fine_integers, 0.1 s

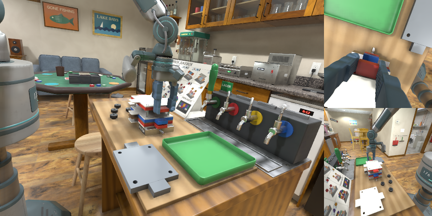R 532 -358 110, 0 -1 -100, -100 6 0, 39. Camera 228 -828 295, 53 79 -30, 84 -53 10
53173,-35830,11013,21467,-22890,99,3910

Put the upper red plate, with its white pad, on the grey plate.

53032,-36052,14463,21503,-22942,46,2944
